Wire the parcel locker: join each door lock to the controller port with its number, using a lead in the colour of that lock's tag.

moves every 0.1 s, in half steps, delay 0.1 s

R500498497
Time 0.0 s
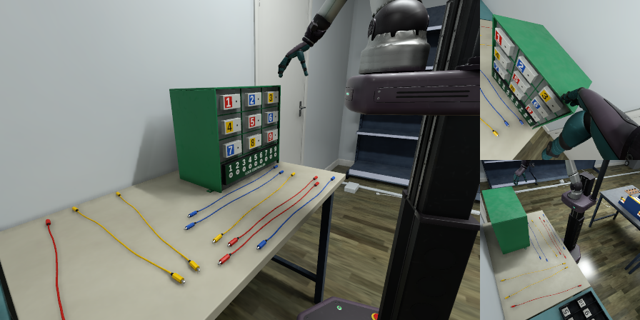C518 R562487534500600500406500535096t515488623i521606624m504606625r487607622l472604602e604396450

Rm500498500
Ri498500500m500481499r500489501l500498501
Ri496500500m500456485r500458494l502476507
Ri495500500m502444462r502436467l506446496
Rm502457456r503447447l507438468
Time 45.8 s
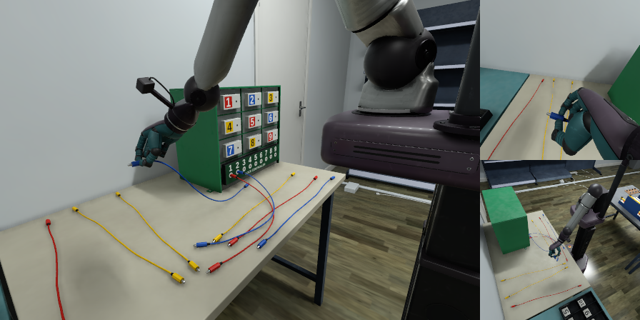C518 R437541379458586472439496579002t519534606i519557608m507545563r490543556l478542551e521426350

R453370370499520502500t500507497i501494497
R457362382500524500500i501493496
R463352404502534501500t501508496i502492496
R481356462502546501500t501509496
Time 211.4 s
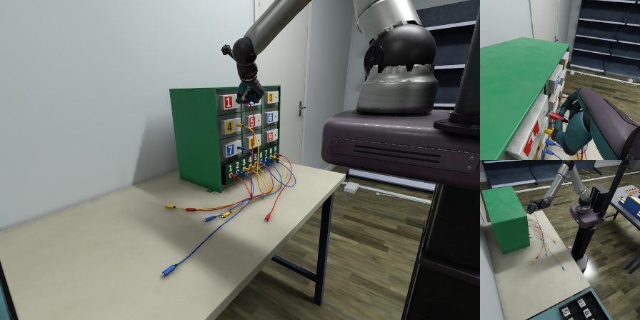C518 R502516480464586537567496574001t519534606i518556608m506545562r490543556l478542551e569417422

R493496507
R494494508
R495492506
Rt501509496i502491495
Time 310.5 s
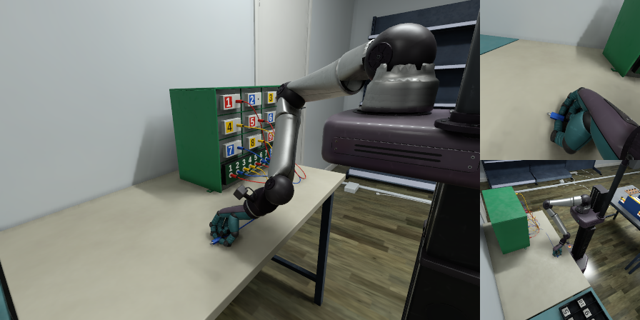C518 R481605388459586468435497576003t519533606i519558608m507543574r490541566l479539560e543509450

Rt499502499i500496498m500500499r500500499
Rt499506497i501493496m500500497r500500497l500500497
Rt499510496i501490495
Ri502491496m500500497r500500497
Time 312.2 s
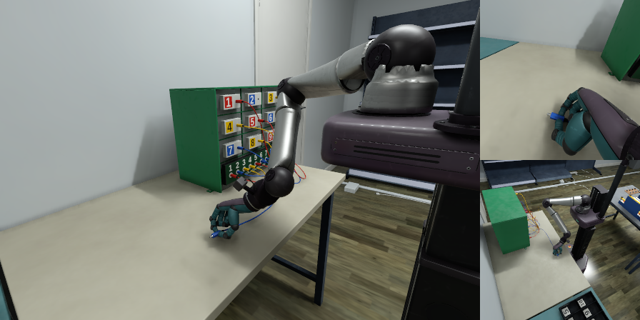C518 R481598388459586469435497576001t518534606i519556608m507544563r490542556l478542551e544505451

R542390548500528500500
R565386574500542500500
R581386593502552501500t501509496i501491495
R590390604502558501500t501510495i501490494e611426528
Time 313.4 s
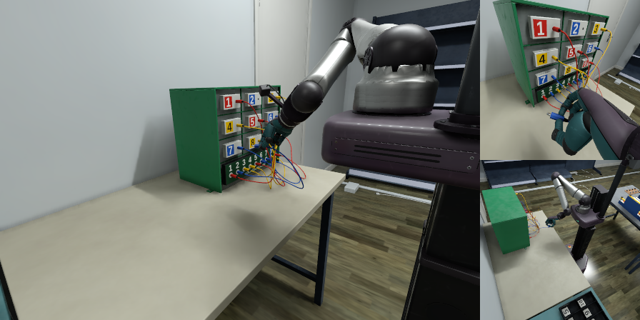C518 R516547434449586509513497599001t518535606i519556608m507545562r490543556l478542551e593463455

R586416631501550498500t501507497i501493497e629406403
R585418635500548500500e613420399
R583420638502548501500i501493496e588432406
R575420643502546501500e565446421
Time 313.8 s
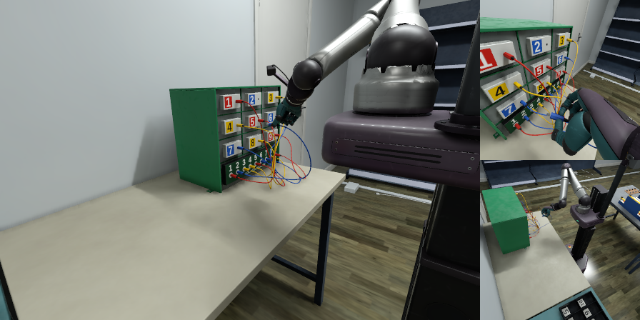C518 R531533456454586523540497591002t519534606i519556609m507545562r490543556l478542551e615448440

R567422647502544501500e538458441
R546428649500538500500e512474469
R518438646500532500500e486490502
R489452635500522500500e465504529
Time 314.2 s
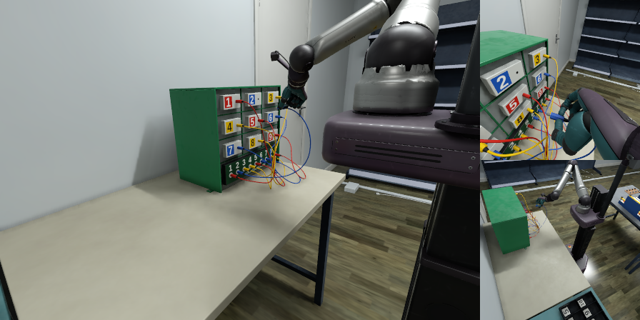C518 R541521481461586533561497579002t519534606i519556608m507545562r490543556l478542551e624440429

R465466617503514500500e450514545
R451480595503508500500t500509496i501491495
R442488577t501510495i502490494
R446494557t501512494i502488493
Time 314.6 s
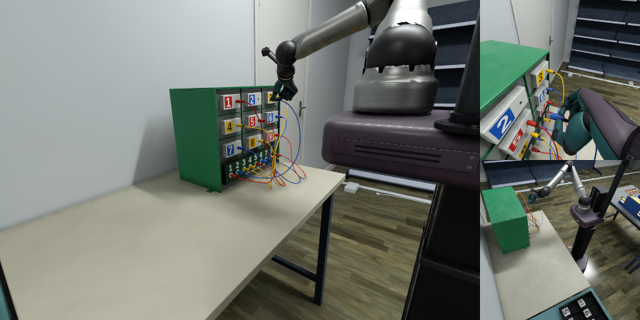C518 R536516500464586537567496574001t518534606i518556608m507545562r490543556l478542551e617441435

R455496542t501508496i502492496
R470498525t501507496
R485498511500500500500
R493498503
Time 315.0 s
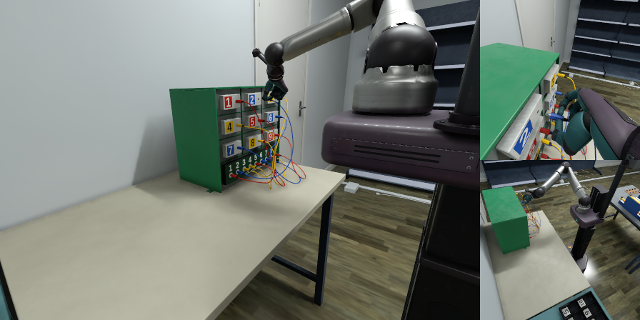C518 R529516507464586537567496574002t518534606i521556608m507545562r490543556l478542551e610443441

hold
hold
hold
hold
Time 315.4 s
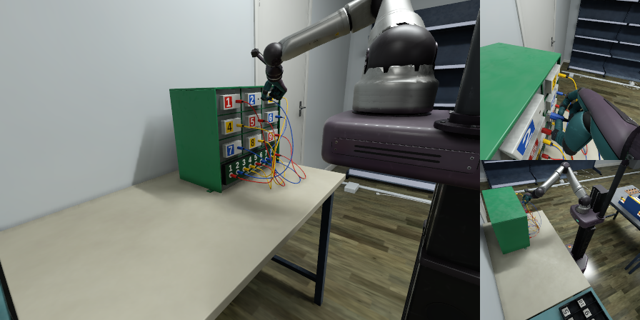C518 R528516508464586537567496574002t519534606i520556608m507545562r490543556l478542551e609444441

hold
R502498494
hold
hold
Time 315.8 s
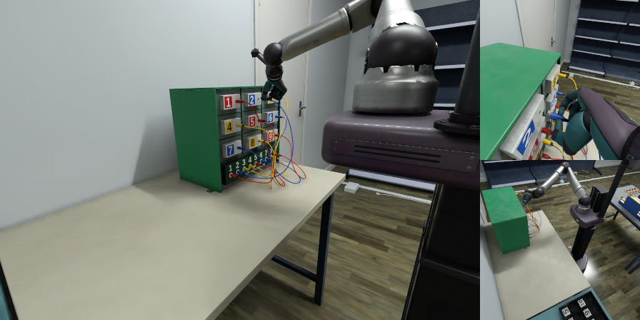C518 R528516508464586537567496574002t519534606i520556608m507545562r490543556l478542551e609444441

hold
hold
R492498504
R484498508
R480498510
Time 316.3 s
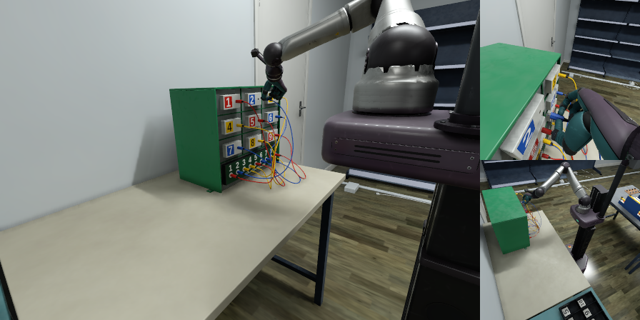C518 R528516508464586537567496574002t519534606i520556608m507545562r490543556l478542551e609444441

R483498510e486512512
R489496509
R491496509
R493496507
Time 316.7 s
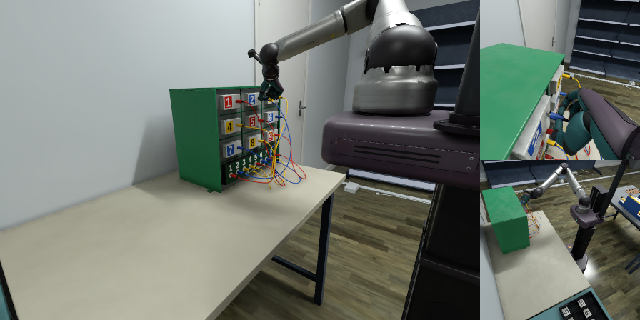C518 R525515510464586537567496574002t519534606i520556608m507545562r490543556l478542551e606445443

R491496506t503508496i500492495
Rt503510495i500490494
Rt504511494i501489493
Rt503513493i502488493
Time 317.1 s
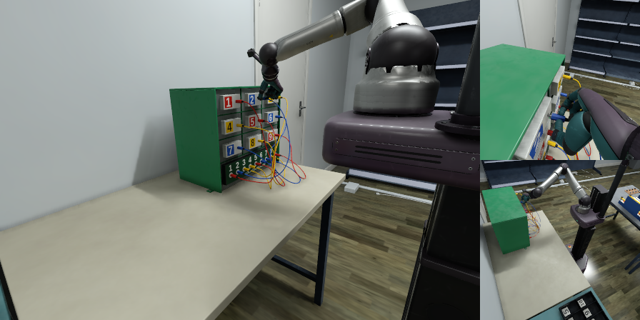C518 R525515510464586537568496574002t518534606i519556608m507545562r490543556l478542551e606445444

Rt503515492i502487493
Rt504516491i501485490
Ri502486491
Ri503486492
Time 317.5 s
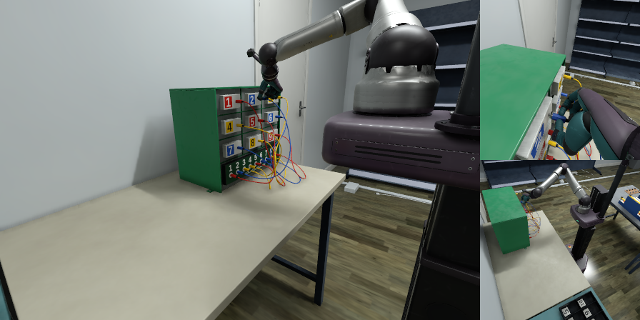C518 R525515510464586537567496574001t518534606i519556608m507545562r490543556l478542551e605446444

hold
hold
R495500504
R494500505
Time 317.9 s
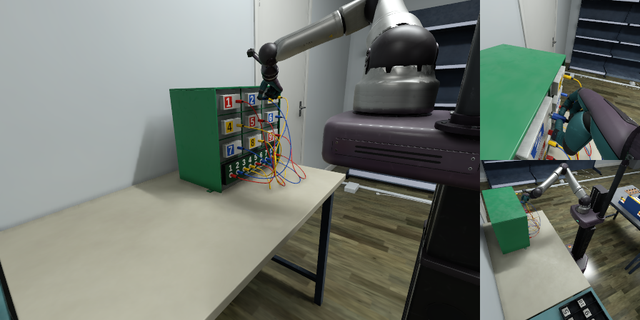C518 R525515511464586537567496574001t518534606i519556608m507545562r490543556l478542551e605446444

R493500507
hold
hold
R492498504
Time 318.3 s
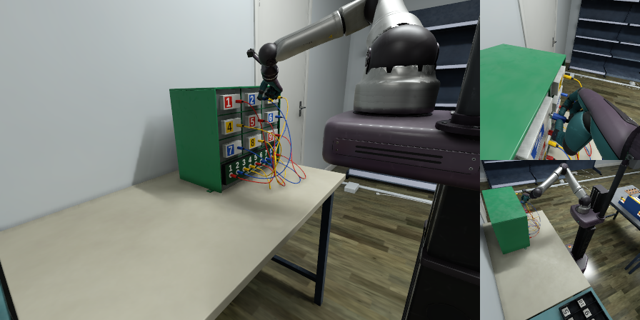C518 R525515511464586537567496574001t518535606i519556608m507545562r490543556l478542551e605446444

hold
hold
R500498500
R505498496
R510498493
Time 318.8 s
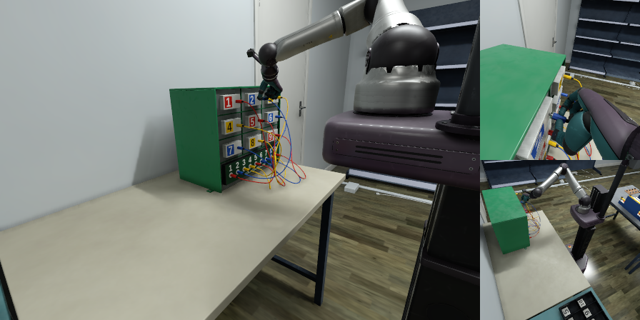C518 R525515511464586537567496574001t518535606i519556608m507545562r490543556l478542551e605446444

R514500488
R517500483t502514493i503488493
R517498483t501509496i502492496
R514496488t500507497i501494497
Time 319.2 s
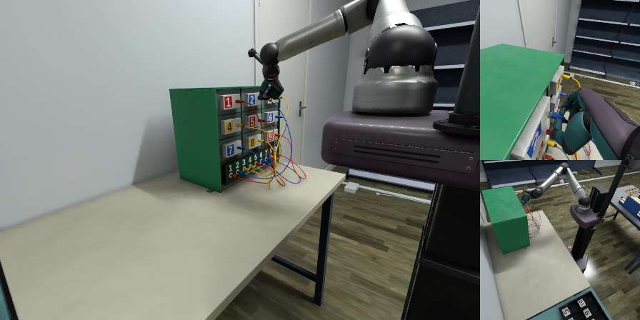C518 R526515510464586537567496574001t521535606i518556608m507545562r490543556l478542551e607445443

hold
R504498495i501493496
hold
hold
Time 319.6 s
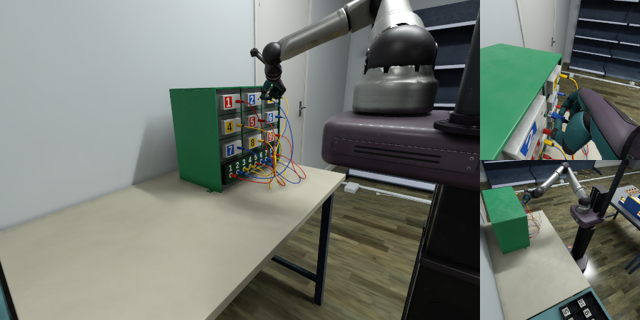C518 R528515508464586537567496574001t520535606i518557609m507545562r490543556l478542551e608444441

R497504500
R492510504
R488514506
R487512508
R488508506
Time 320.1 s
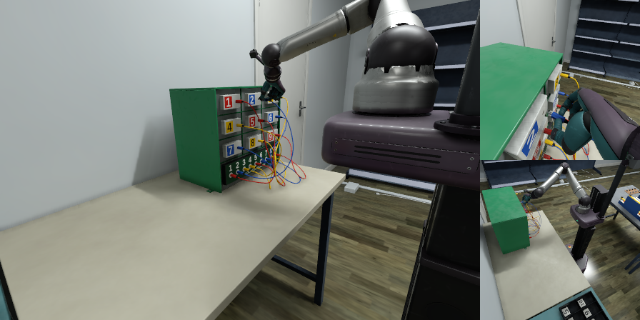C518 R527516509464586537567496574001t520535606i518557609m507545562r490543556l478542551e607445443

R491502506
R492500504
R493498503
Rt500507497i502492495
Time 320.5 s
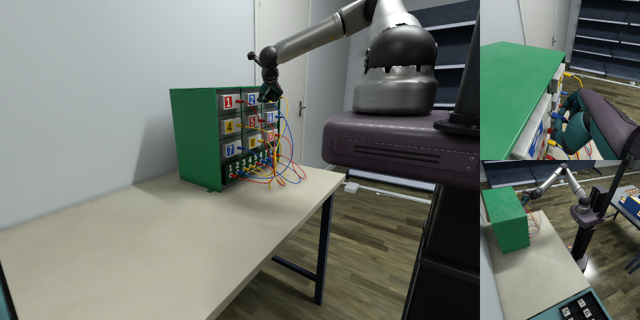C518 R525518510464586537567496574001t520535606i518557609m507545562r490543556l478542551e605446444

Rt500509496i502490494
Rt500510495i502489493
Rt501512494i503487492
Rt501513493i503486491
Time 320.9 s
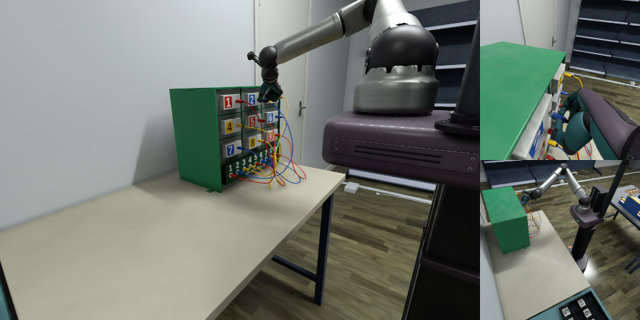C518 R525518511464586537568496574001t519535606i518557608m507545562r490543556l478542551e605446444

Rt502515492i504485490
R494498501
R493498503
R492498504
hold
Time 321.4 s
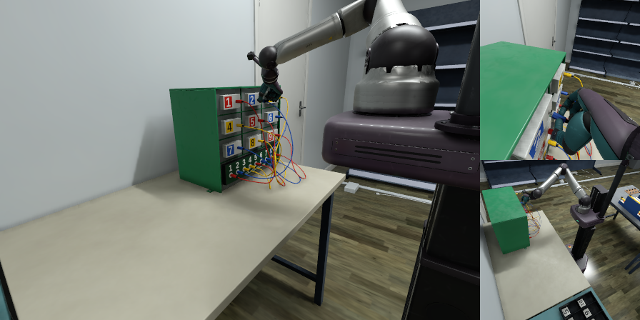C518 R525518511464586537568496574001t519535606i518557608m507545562r490543556l478542551e605446444

hold
R492498501
hold
hold
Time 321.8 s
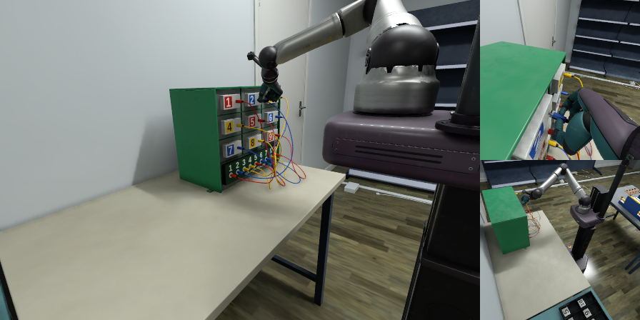C518 R525518511464586537568496574001t518535606i518557608m507545562r490543556l478542551e605446444

R497498498e503506502
R503498492
R510498490
R515498486
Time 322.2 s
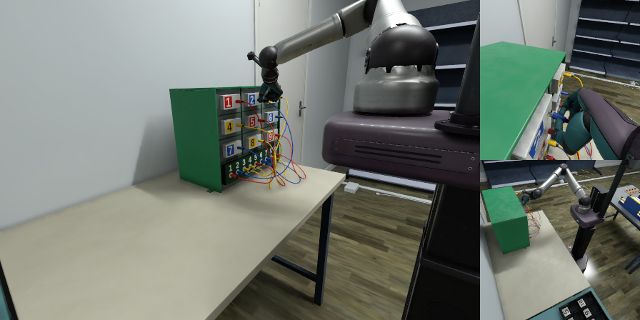C518 R525518511464586537567496574001t519535606i518556608m507545562r490543556l478542551e605447444

R519498484t501513494i503487492
R519498484t500508497i502491495
R514498488t500506497i502493496
R509498491
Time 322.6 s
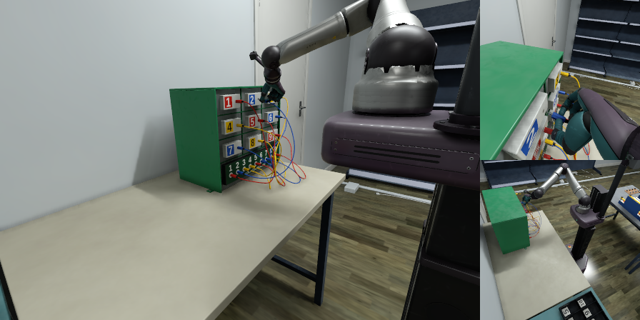C518 R527518509464586537567496574001t519535606i519556608m507545562r490543556l478542551e607446443

Ri501492496
hold
hold
hold
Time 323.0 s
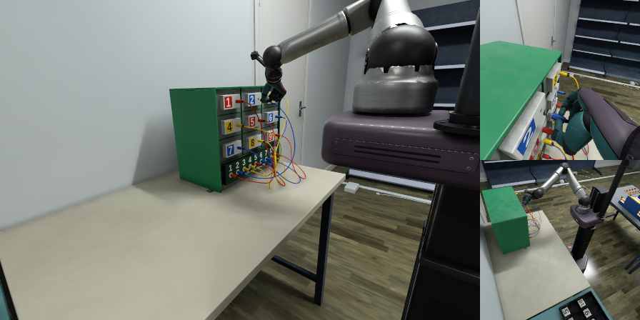C518 R528518508464586537567496574002t519534606i518556608m507545562r490543556l478542551e608445442

hold
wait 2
R494492501
R489486502
R485484504
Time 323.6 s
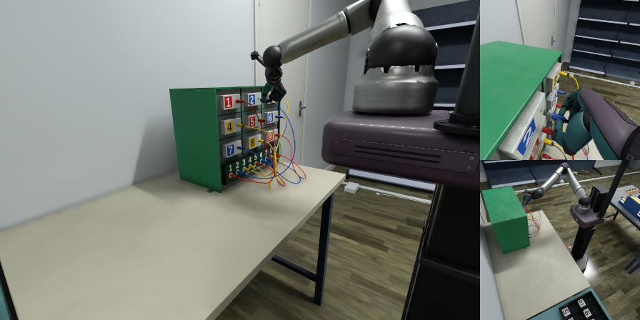C518 R528518508464586537567496574002t519534606i518556608m507545562r490543556l478542551e608445442

R485486504
R486490505
R489494505
R491496506
